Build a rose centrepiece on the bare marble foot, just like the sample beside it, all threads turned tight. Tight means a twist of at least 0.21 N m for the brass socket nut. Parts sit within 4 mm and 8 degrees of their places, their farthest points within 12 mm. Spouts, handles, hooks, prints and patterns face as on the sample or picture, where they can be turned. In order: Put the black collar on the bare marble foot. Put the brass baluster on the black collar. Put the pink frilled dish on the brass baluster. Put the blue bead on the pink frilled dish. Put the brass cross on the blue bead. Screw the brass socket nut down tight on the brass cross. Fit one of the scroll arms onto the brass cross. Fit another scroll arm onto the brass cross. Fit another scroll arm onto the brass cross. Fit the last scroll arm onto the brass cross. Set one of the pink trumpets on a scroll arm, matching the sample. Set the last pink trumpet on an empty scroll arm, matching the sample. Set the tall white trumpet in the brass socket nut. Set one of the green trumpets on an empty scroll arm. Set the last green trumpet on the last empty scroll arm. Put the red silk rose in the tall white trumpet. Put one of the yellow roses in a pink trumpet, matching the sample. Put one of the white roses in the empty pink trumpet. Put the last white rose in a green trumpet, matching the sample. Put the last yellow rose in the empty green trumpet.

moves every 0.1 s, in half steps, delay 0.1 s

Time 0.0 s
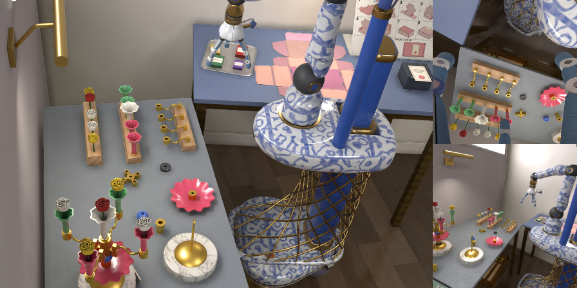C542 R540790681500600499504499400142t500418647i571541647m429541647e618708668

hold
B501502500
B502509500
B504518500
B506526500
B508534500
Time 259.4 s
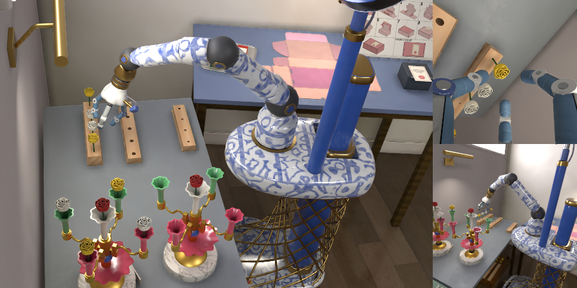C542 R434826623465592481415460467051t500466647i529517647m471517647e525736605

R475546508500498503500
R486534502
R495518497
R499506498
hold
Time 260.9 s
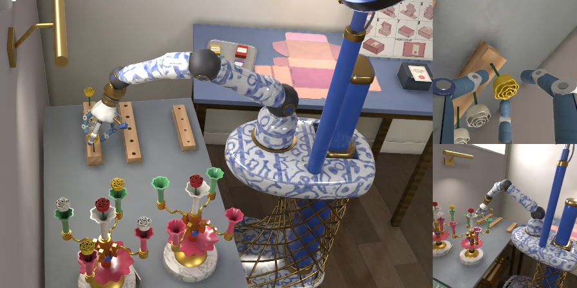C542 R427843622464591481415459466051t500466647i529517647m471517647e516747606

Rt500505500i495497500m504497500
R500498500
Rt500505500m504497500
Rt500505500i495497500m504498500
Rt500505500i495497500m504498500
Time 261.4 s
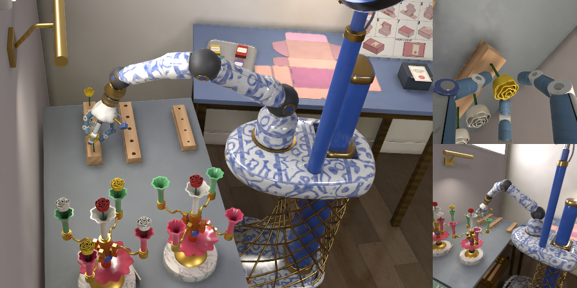C542 R427843622464591481415459466040t500472647i524514647m475514647e516747606

Rt500505500i495497500m504498500
Rt500505500i495497500m504498500
Rt500501500i499499500m504498500
Rt500503499i496497498m503498499
Rt500504498i495496497m504497498
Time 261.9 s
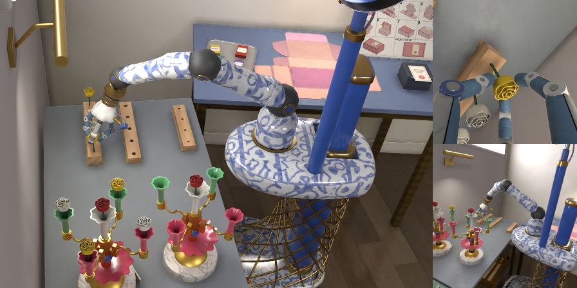C542 R427843622464591481415459466033t500475647i521512647m478513647e516747606

hold
Rm504498498
hold
Ri496498499
hold
R500492500
R500478500
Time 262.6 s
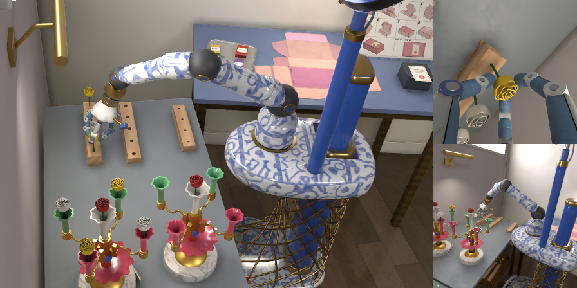C542 R427843622464591481415459466032t500476647i520512647m479512646e516747606

R500466500
R500456500
R502452499
R502450496
R505448488
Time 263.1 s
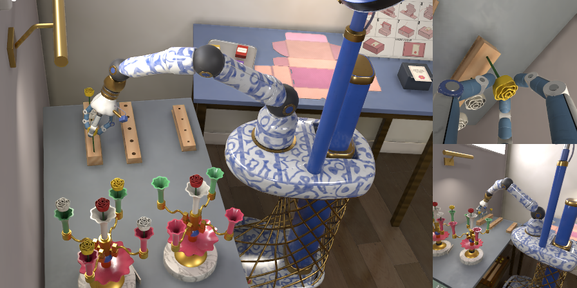C542 R427832621464591481415459466031t500476646i520512647m479512646e520742606

R508446475e524478482
R515446459e530476474
R520446446i496496498m503498499e538472470
R526444435e544470468
R529444423
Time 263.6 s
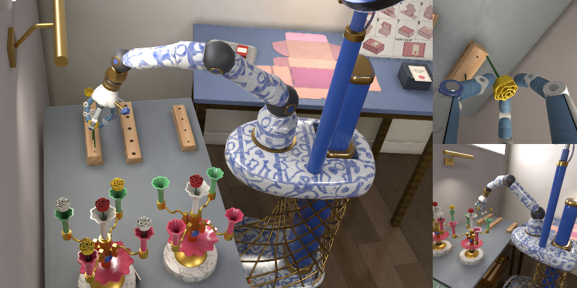C542 R431817611463591481415459466031t500476646i520512647m479512646e529734599

R531446416
R531450413
R533454412
R534456410502500499500e547488463
R536458409
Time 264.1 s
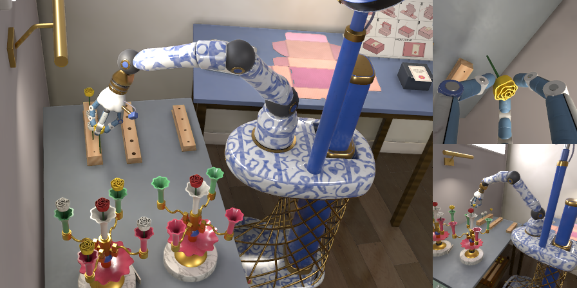C542 R441802585464591481415459466031t500476647i519511647m479512646e543728590

R537460408
R540460411
R541458412
R544458413e540498473
R545458414
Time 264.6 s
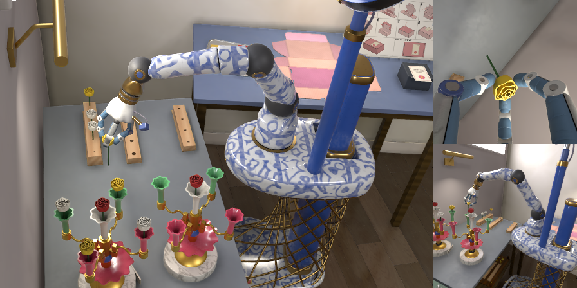C542 R451792563464591481415459466031t500476646i519511647m479512646e555726583

R546458416502500499500
R548458417
R551460417
R553458418
R556458421e530508477
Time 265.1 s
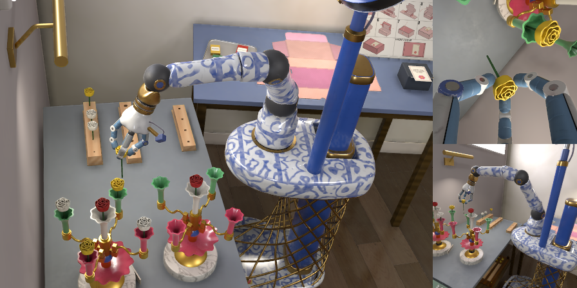C542 R466779538464592482415460465031t500476646i519511647m479512646e564726578

R557460422
R559460421
R560458422502500499500
R561460424
R561464424i496498499m502497499
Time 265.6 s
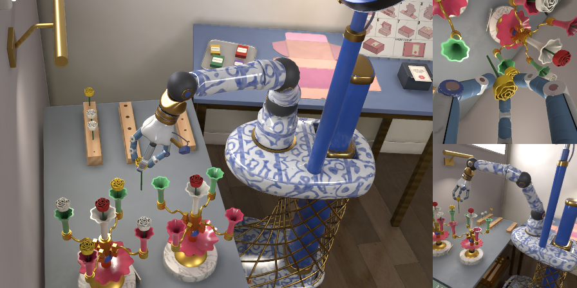C542 R481769518464592483415461465031t500476646i519511647m479512646e570730572

R563468426
R561476427
R554484433
R546496443
R538510455
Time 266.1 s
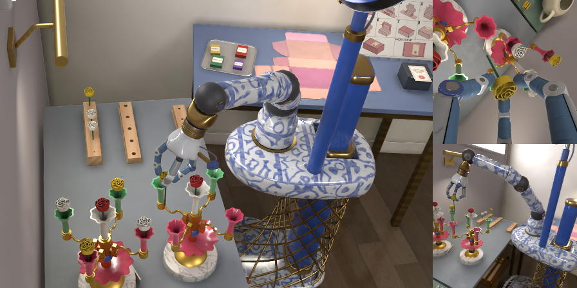C542 R497762499464592484415461465031t500476647i519512647m478511646e569736565

R528520468
R517526480
R508530491i498497499m504499499
R502524496
hold
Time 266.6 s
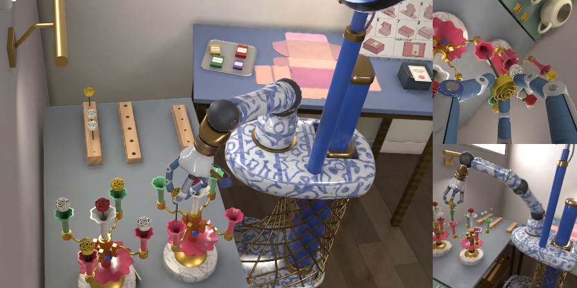C542 R503769492465592483415461465031t500476646i519511647m479512646e572738563

hold
hold
R500512503500500497500t500503499m502498499e507504496
R498528504499500496500t500502499m501498499
R500542503i499498499m501499500
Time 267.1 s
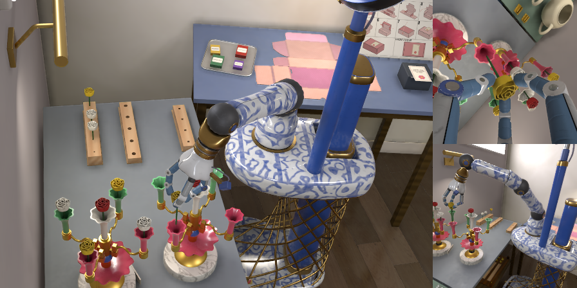C542 R502771492466592483414462465031t500476647i520511647m479512646e574738563

R501550504497500500500
R503552503i499499499
R501550502498500501500t500502500
R499546498498500501500
R499540498498500501500m501499500
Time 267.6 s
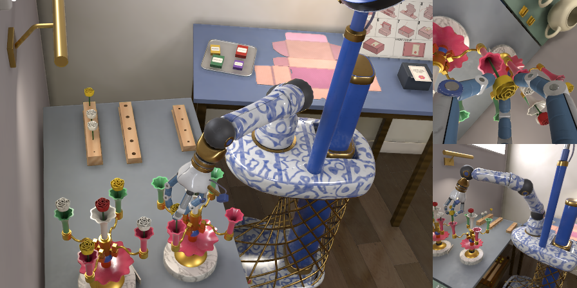C542 R503785493466592481414462466032t500476647i520511647m478512647e580737563

R500530500498500501500
R502520499
R502510499m501499499
R499504498502500499500
hold
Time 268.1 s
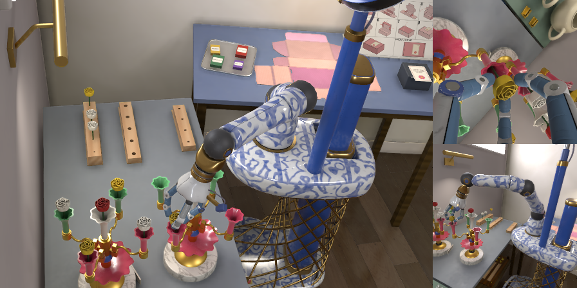C542 R502791492466592481414461466032t500476647i520512647m478512646e581738562

R498500501
hold
hold
R500500500t500501500i499499500
Ri499500500m500499500
Rt500499500i501500500m499500500
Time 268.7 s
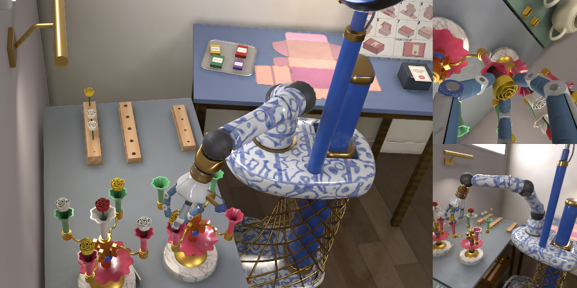C542 R502792492466592481414462466033t500476647i520512647m478512646e581738562

Ri501501500m499501500
Rt500498500i502501500m498501500
hold
Rm499500500
Rm501500500
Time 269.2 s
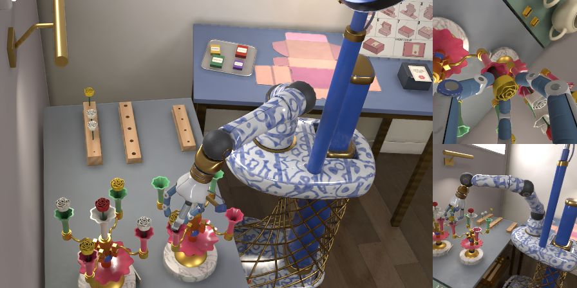C542 R502792492466592481414462466037t500474647i522513647m476513646e581738562

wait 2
Rt500498499i502501499m499501500
Rt500492499i507504499m493504500
Ri508504500
Rt500494500
hold
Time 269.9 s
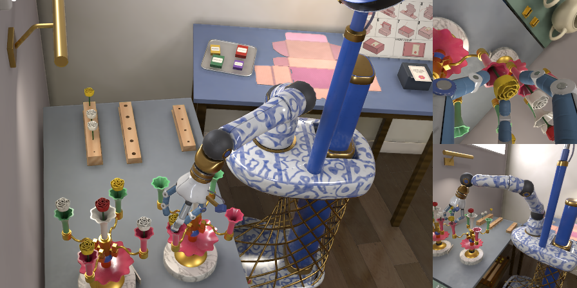C542 R502792492466592481414462466051t500466646i529517647m471517646e581738562

Ri501501500
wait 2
R505486503
R511470507e507494505
R515456508e509490508
R513450510i499500500
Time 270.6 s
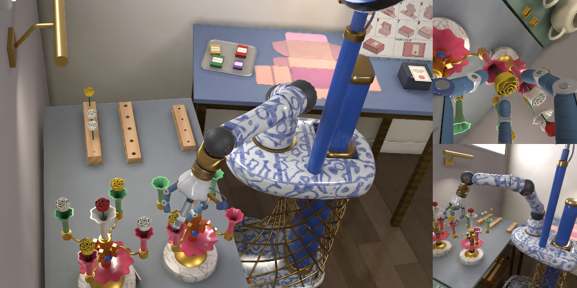C542 R504787493466592481414461466053t500466646i530517647m470517646e582737563

R509448513t500501500i498499500m501499500
R501450517502500499500i499499500
R492454525i499499500
R484464537502500499500
R478474548502500499500
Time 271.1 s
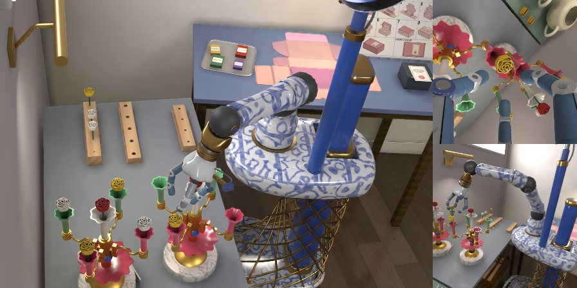C542 R504774498467592482414462465051t500466646i529517647m471517646e581732568

R473486555500500497500
R465498567502500496500
R458508578505500496500e492480525
R454518584503500495500e490484522
R451526587503500495500
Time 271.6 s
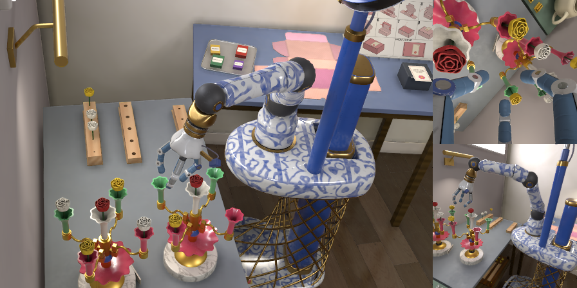C542 R495773516470594483413465464050t500467646i529517647m471516646e579725575

R447530589503500495500
R449534588503502495500
R449536588506502495500
R447536589506500495500
R449536588503500495500e465500511
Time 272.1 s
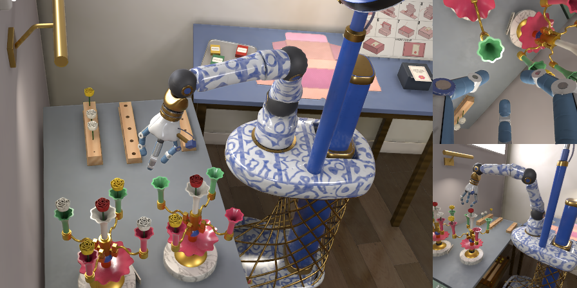C542 R481782541475596486411471464050t500467646i529517647m471516646e571722581

R449536588503500495500e462504508
R451536587503500495500e457506508
R449538588503500495500
R449538588505500496500
R448536587505502496500
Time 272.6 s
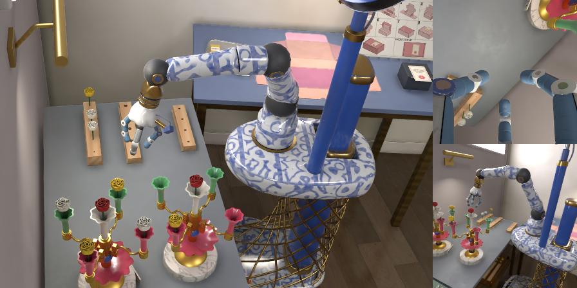C542 R467793565480597488410477463050t500467646i529517647m471516646e558724584

R449536588503502495500
R449536588503500495500
R447538589503500495500e437530512
R448538587505500496500
R449538588505500496500
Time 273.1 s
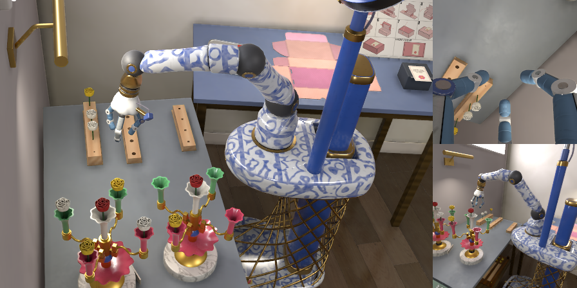C542 R453803589485599492409483463050t500467646i529517647m471516646e540731588

R449536588502500496500
R449538588502500496500
R451538587505500496500
R451540587505500496500e434554540
R449542585502500496500
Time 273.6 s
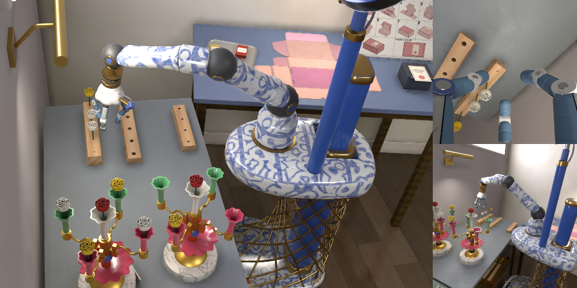C542 R438814613490599495408489462050t500467646i529517647m471516646e521743599

R448546584502500496500
R451548581503502497500
R459550569
R467548554501500502500
R480540532
